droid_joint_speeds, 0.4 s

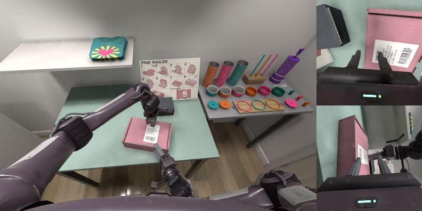R joints 26 30 -114 94 70 -13 -47, 373 17 133, 85 49 -17, 21 -3 98, 46. L joints 52 12 -64 63 -73 -44 23, 551 38 108, 17 -3 -99, -97 15 -17, 47. Torso joints 880. Base. Camera 133 1 784, 62 1 -78, 2 -100 0

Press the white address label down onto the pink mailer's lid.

[-0.23, 0.28, 0.13, 0.41, 0.01, 0.19, -0.32, 0.18, -0.17, 0.16, -0.02, 0.35, -0.04, -0.09, 0.17, 0.57, 0.000, 0.000, 0.000, 0.000]
